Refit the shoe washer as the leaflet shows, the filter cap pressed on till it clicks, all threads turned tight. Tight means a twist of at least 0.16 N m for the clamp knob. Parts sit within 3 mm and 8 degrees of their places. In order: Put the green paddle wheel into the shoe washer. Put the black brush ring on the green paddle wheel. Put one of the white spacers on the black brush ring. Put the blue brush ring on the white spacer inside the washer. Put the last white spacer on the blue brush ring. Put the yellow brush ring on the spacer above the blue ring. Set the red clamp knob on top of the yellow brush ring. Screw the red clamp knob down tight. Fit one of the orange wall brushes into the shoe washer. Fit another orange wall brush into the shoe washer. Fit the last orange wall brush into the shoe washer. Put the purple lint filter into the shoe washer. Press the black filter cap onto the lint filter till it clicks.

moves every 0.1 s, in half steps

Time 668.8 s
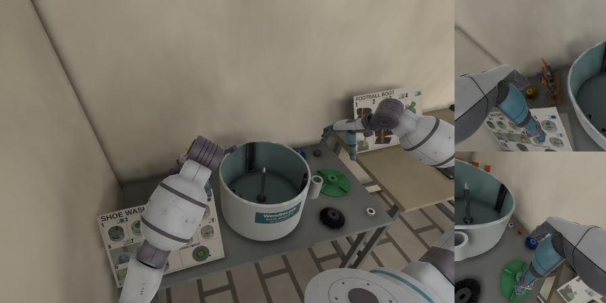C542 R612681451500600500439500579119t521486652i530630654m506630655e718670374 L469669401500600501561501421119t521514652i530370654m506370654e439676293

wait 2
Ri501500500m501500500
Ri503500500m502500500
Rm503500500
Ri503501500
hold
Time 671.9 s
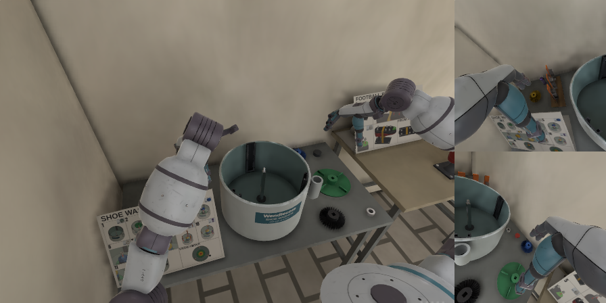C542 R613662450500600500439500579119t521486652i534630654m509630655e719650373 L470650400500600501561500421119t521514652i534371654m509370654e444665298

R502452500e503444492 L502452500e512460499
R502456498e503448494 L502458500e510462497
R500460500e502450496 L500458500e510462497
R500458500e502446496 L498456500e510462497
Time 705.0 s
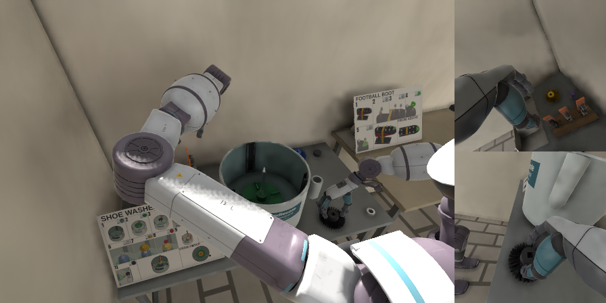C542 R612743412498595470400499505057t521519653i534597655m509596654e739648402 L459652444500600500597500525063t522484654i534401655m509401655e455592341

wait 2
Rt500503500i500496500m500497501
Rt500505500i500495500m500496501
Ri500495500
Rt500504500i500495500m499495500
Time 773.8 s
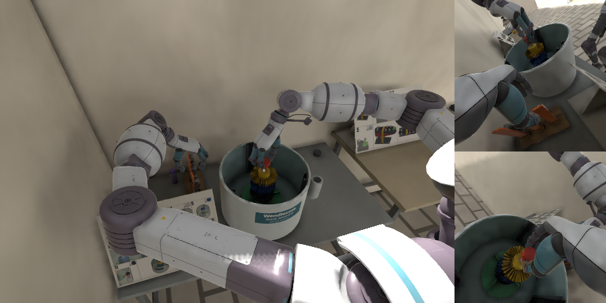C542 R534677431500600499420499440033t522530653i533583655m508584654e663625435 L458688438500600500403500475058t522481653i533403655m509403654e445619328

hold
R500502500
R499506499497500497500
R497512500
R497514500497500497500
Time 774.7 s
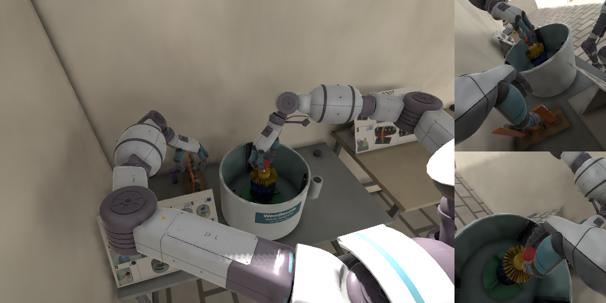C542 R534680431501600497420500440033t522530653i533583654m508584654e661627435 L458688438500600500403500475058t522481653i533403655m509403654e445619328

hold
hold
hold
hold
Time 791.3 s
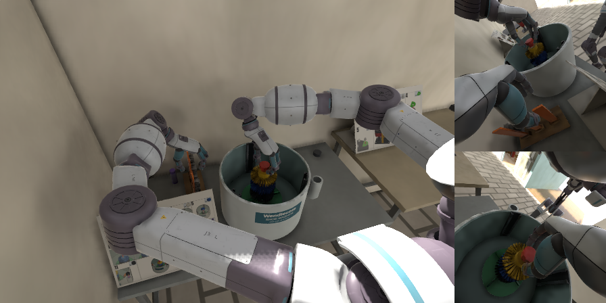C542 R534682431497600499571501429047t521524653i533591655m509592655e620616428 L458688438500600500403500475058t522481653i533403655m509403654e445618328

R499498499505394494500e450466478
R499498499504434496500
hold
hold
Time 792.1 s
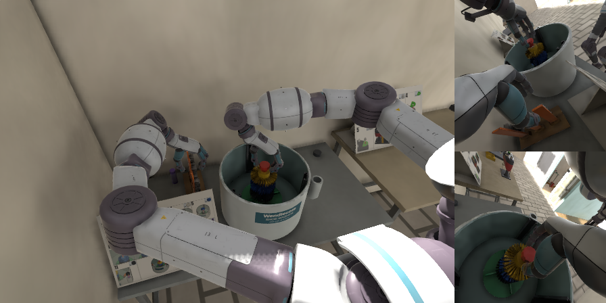C542 R534682431499600500592501461046t521525653i533591655m509592655e614612426 L458688438500600500403500475058t522481653i533403655m509403654e445619328

Rt500506500i500494500m500495500
Ri500494500m500495500
Rt500505500i500494500m500495500
Rt500499500i500499500m500495500
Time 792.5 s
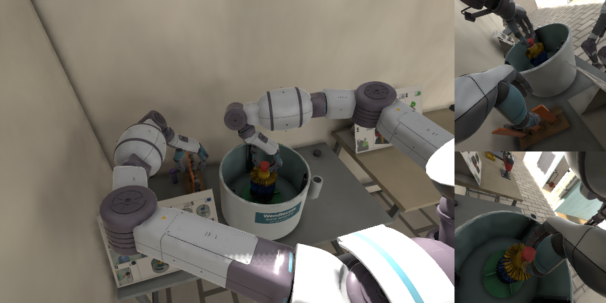C542 R534682431499600500592501461036t521529654i534586655m509585655e614612426 L458688438500600500403500475058t522481653i533403655m509403654e445619328

Rt500499500m500495500
Rt500505499i500495499m500498499
Rt501513497i499492498m499496498
Rt501519496i499489497m499494497
Rt501515497i499491498
R499500501501528501500m500495498e503504503
R500502500501572501500e519510509
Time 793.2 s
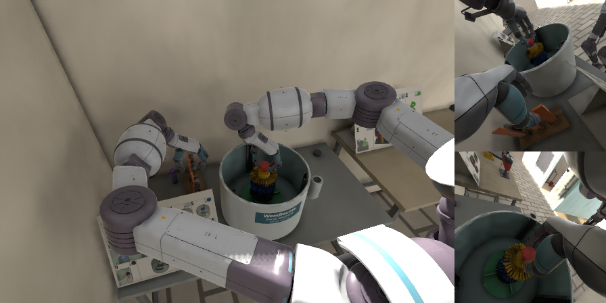C542 R534682431499600501590501456033t521531653i534585655m509584654e614612426 L458688438500600500403500475058t522481653i533403655m509403654e445619328

R500502500500604500500e536490512
R501502501499614501500t502515496i498490497m500494498e556488519
R500502500500616503500t503518496i498490497m500493498
R501502501499616504500t503519495i498488497
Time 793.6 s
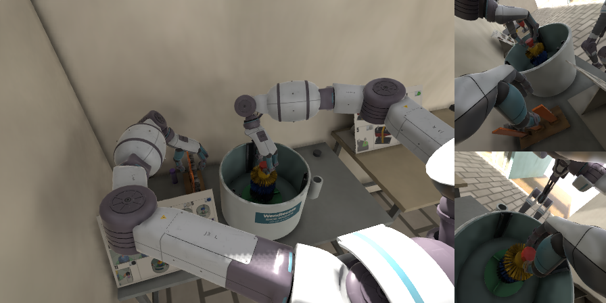C542 R534682431501600502534502406033t520530653i534584654m509583654e624611429 L458688438500600500403500475058t522481653i533403655m509403654e445618328

R501502501499616504500i498489498e614516530
R501502501499616504500t503520495e624494523
R500502500499618504500e625478516
R501502499499618504500e619460507
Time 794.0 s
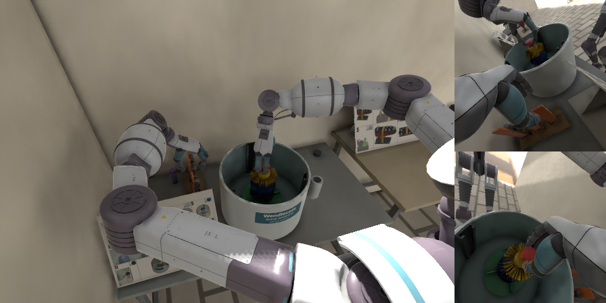C542 R534682432502600502454503411033t520530653i534584655m509583654e647610434 L458688439500600500403500475058t522481653i533403655m509403654e445618328

R501502499500610506500e600442498
R501502499500598506500e576420489
R501500499500588506500
R500500497502576504500e515388470
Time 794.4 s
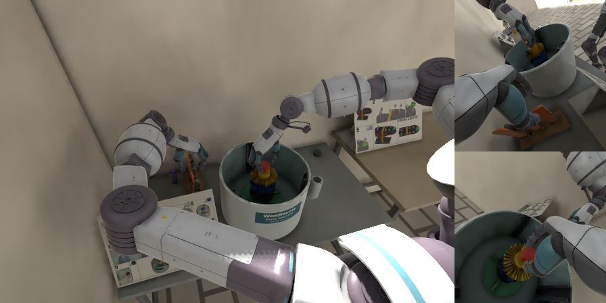C542 R534682432502600500410502456033t520530653i534584655m509583654e662595432 L458688438500600500403500475058t522481653i533403655m509403654e445618328

R500502497503562503500t505520495e485378461
R498502496501554501500e456364448
R500502497501552501500e434358433
R500500497501538501500
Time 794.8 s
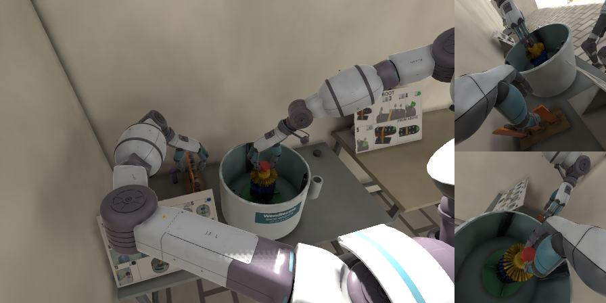C542 R534682432501600499400501504033t520530653i534583655m509583654e655569422 L458688439500600500403500475058t522481653i533403655m509403654e445618328

hold
hold
hold
R500502497501500499500t506518496i499491497e497500500
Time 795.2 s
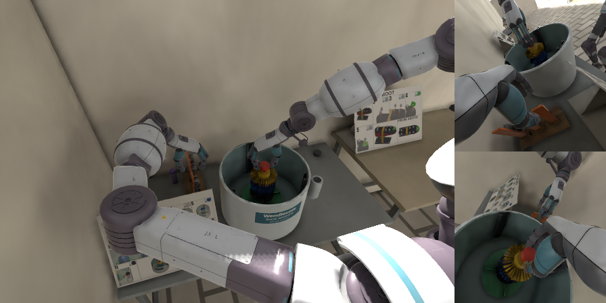C542 R534682432500600499401500512033t520530653i534583655m509583654e651563418 L458688439500600500403500475058t522481653i533403655m509403654e445619328

Rt502508499i499496499m500497499e502506504
R499502499500502500500t499500500i500499500m500501500
R499502499499498501500t499499500i499500500e520526516
R499502499499480501500i500501500m500501500e551584545
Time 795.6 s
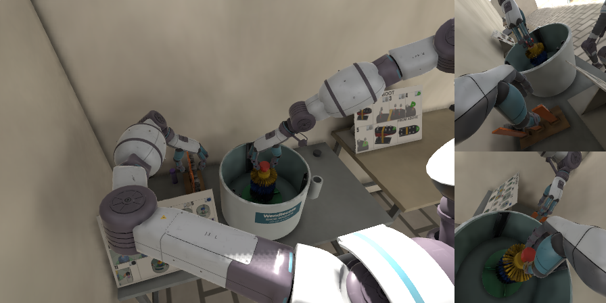C542 R534682431500600499401501512036t518528653i534584655m509584654e653565420 L458688438500600500403500475058t522481653i533403655m509403654e445618328

R501504501500460500500t501500500m500501500
R502502504500450500500t501500500i500503500m500502500
R500500503497444500500t501496500i500506500m500506500e533632544
R499500501497434500500t501495500i500507500m500507500
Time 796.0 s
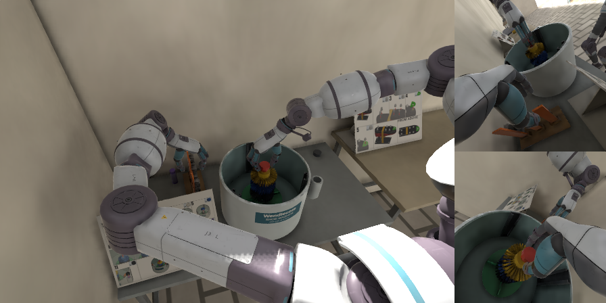C542 R534682432501600500402501480040t519526653i533587655m509587654e664590431 L458688439500600500403500475058t522481653i533403655m509403654e445619328

R499502499499424499500t502497500m500505500e484614526
R500504500499414499500t501500500i500502500e457594517
R499502499499406499500t501501500
R497498500499400499500e411556502
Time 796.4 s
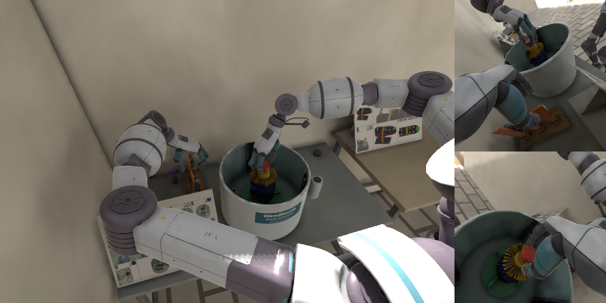C542 R534682432500600500430500429048t521524653i534592655m509592654e657610435 L458688439500600500403500475058t522481653i533403655m509403654e445618328

R497502497498398496500
R494500497498398496500e384520487
R496502496500398494500
R497500497501396496500e386492476
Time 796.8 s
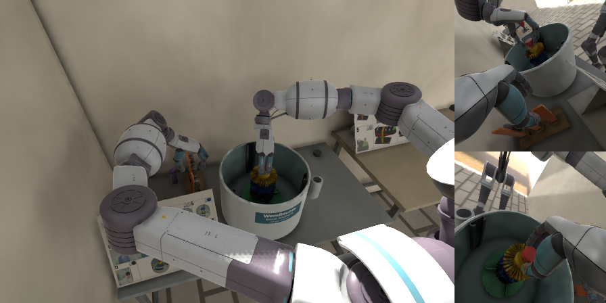C542 R534683432499600500494499400047t521524653i534592655m509592654e637617433 L458688438500600500403500475058t522481653i533403655m509403654e445618328

R499498499503396497500e394476472
R499496499503398497500
R499498499503398494500
R499498499503398494500
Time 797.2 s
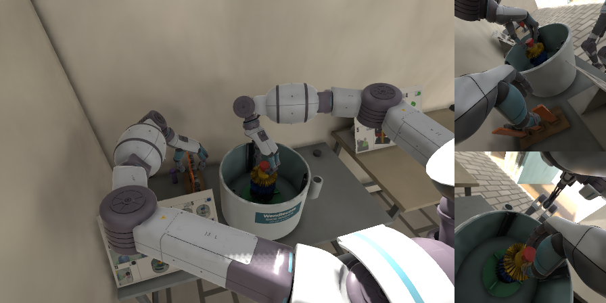C542 R534683432499600499561500421047t521524653i534592655m509592654e619615428 L458688438500600500403500475058t522481653i533403655m509403654e445618328

R499498499504398496500e455478480
R499498499503426497500e473470485
R499498499503464497500
hold
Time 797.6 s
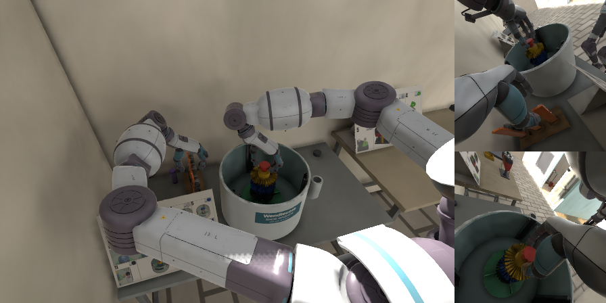C542 R534682432500600500592500461047t521524653i534592655m509592654e613611425 L458688438500600500403500475058t522481653i533403655m509403654e445618328

hold
R500500500
hold
Rt500503500i500497500m500498500
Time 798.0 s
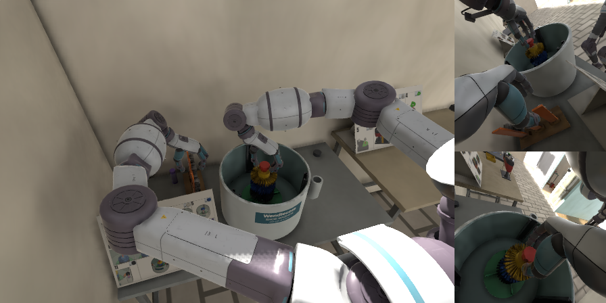C542 R534683432500600501592500462047t521524653i534592655m509592654e613611425 L458688439500600500403500475058t522481653i533403655m509403654e445618328

Rt500505500i500494500m500496500
Rt500505500i500494500m500496500
Rt500504500i500494500m500496500
Rt500504500i500494500m500496500
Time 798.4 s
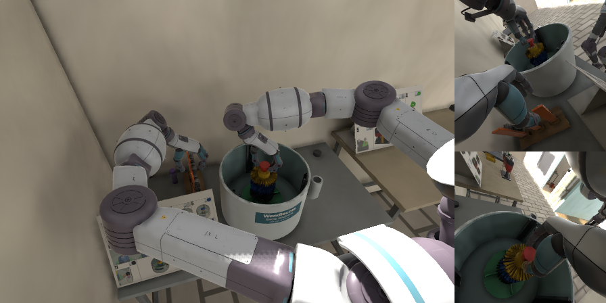C542 R534682432500600501592500462036t521529653i534586655m509586654e613611425 L458688438500600500403500475058t522481653i533403655m509403654e445618328

Rt500499500i500499499m500496500
Rm500496500
Rt501506499i499494499m500499500
Rt501513498i499491499m500496499
Rt502519496i499488498m500493497
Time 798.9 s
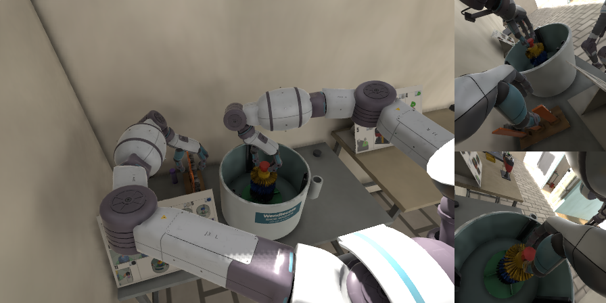C542 R534682432500600501592500462034t521531653i534585655m509585655e613611425 L458688438500600500403500475058t522481653i533403655m509403654e445618328

R499500501500514500500t501516496
R499502501501554501500e513512507
R499502501501592501500
R501502501500612503500t502516496e552522524
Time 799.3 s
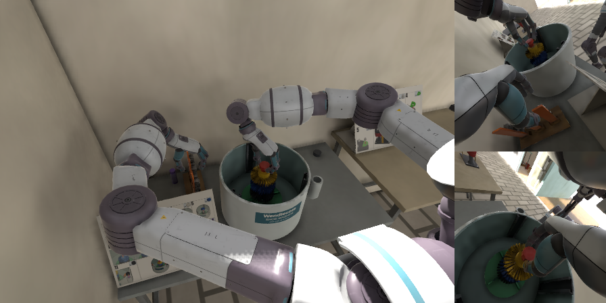C542 R534682432501600502574501433033t521531653i535584655m509585654e616613427 L458688438500600500403500475058t522481653i533403655m509403654e445618328

R501502501497616503500t502518496i498488497m499492497e575518529
R501502501499618504500e593512532
R500502500499618504500t503518496m499493498e609506530
R500502503499616504500
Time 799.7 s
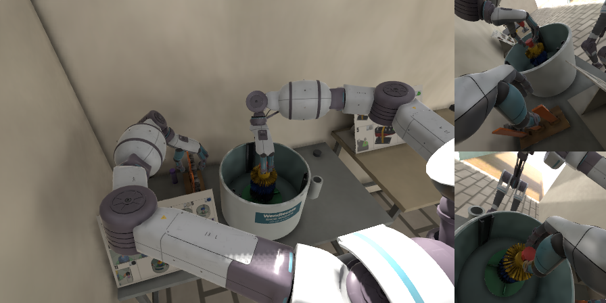C542 R534682432502600501491501400033t521531653i535584655m509583653e633615432 L458688438500600500403500475058t522481653i533403655m509403654e445619328

R500502503499616504500e624488520
R501502501499616504500e626466511
R501502501500614506500
R500502500500602506500e593434494
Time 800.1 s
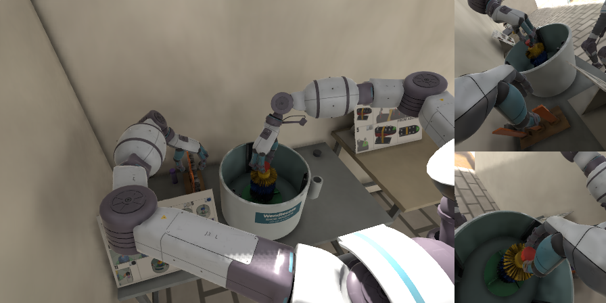C542 R534682432502600500422502437032t521530653i535583655m508583653e655609434 L458688438500600500403500475058t522481653i533403655m509403654e445618328

R500502500500592506500
R500502500502580504500
R500500500502568504500e510390471
R500502500501558501500
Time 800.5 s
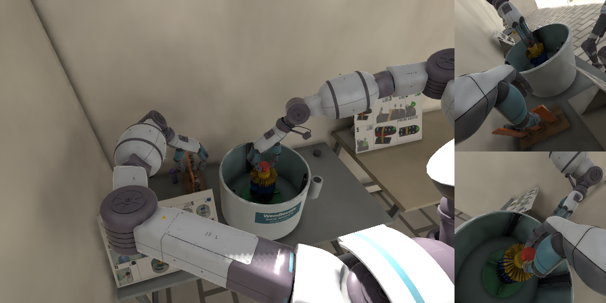C542 R534682432501600499401501486032t521530653i535583655m508583654e663590431 L458688438500600500403500475058t522481653i533403655m509403654e445619328

R499502499501554501500
R499502499501546501500e440368441
R500500500501526501500
hold
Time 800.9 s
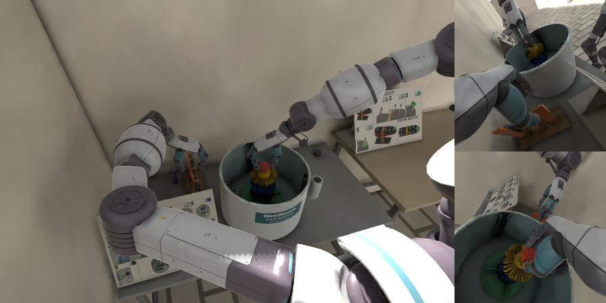C542 R534682431500600498401500512032t520530653i534583655m508583654e655567421 L458688438500600500403500475058t522481653i533403655m509403654e445618328

hold
hold
R497502500t502512498i499493499m500497499
Rt500502500i500499500m500499500e502508504
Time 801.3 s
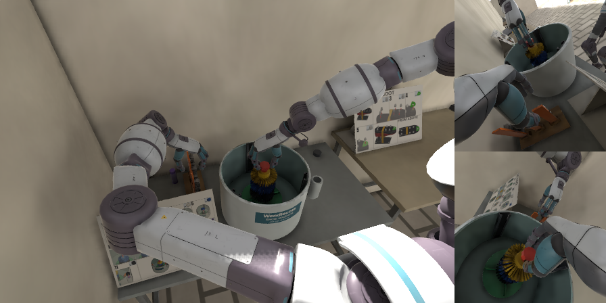C542 R534682432500600499401500512033t520530653i535583655m508583654e654566421 L458688438500600500403500475058t522481653i533403655m509403654e445618328

R500502500t499500500i500501500m500501500e506510505
R501502499500498500500t500500499e516516509
R501502499501480499500t500500499i500501500m500501500
R500502500501460499500t500499500i500501500m500501500
